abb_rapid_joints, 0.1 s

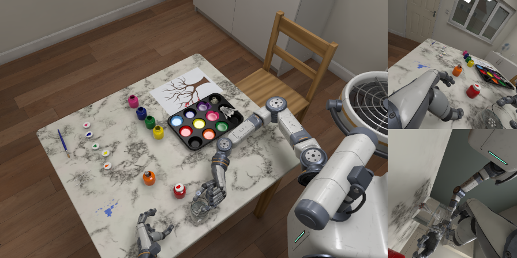R joints 70 68 -83 117 -14 34 3, 414 -38 841, 69 71 -15, -71 70 0, 17, tips 15 25 124, 15 70 126, 7 44 69, -10 42 63, -22 40 57. L joints 67 32 -57 60 123 -63 2, 537 32 813, -42 -76 -50, -87 49 -1, 64, tips 15 -7 124, 24 -86 125, 7 -87 125, -10 -40 66, -22 -39 59. Torso joints 358. Camera 375 373 1834, 9 -58 -81, -99 -15 0
T_ROB_R: MoveAbsJ [70.5,68.3,-83.2,117.2,-13.8,33.5,3.3], vmax, fine, tool0;
T_ROB_R: g_MoveTo 16.7;
T_ROB_R: Set_thumb [15.4,25.2,124.4];
T_ROB_R: Set_index [14.9,70.0,125.8];
T_ROB_R: Set_middle [6.6,43.8,69.4];
T_ROB_R: Set_ring [-10.2,41.6,62.7];
T_ROB_R: Set_little [-22.0,40.1,56.8];
T_ROB_L: MoveAbsJ [67.1,31.9,-57.2,60.1,122.8,-63.4,1.6], vmax, fine, tool0;
T_ROB_L: g_MoveTo 64.2;
T_ROB_L: Set_thumb [15.2,-7.3,124.3];
T_ROB_L: Set_index [23.8,-86.0,125.2];
T_ROB_L: Set_middle [6.9,-86.8,124.9];
T_ROB_L: Set_ring [-9.6,-40.3,65.6];
T_ROB_L: Set_little [-21.6,-39.3,59.4];
Set_torso [357.6];

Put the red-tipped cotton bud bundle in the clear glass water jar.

T_ROB_R: g_MoveTo 13.5;
T_ROB_R: Set_thumb [15.4,26.9,124.4];
T_ROB_R: Set_index [15.1,67.4,125.4];
T_ROB_R: Set_middle [6.6,43.6,71.8];
T_ROB_R: Set_ring [-10.2,41.5,64.4];
T_ROB_R: Set_little [-21.4,40.2,57.9];
T_ROB_L: Set_thumb [15.2,-6.6,124.5];
T_ROB_L: Set_index [23.8,-86.0,125.1];
T_ROB_L: Set_ring [-9.6,-40.3,65.8];
T_ROB_L: Set_little [-21.4,-39.3,59.3];
